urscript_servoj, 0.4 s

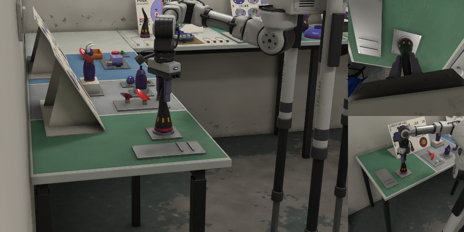R joints 44 101 -87 117 -79 89 45, 654 109 929, 0 -2 -100, 48 -88 2, 23. Torso joints 608. Base. Camera 988 1872 1455, -19 -93 -31, -98 20 1
servoj([0.7722, 1.7608, -1.5130, 2.0502, -1.3822, 1.5526, 0.7805])
rq_move(202)
set_torso([0.608])
set_base([0.000, 0.000, 0.0000])

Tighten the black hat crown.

servoj([0.7780, 1.8276, -1.5572, 2.0446, -1.3270, 1.4834, 1.5965])
rq_move(255)
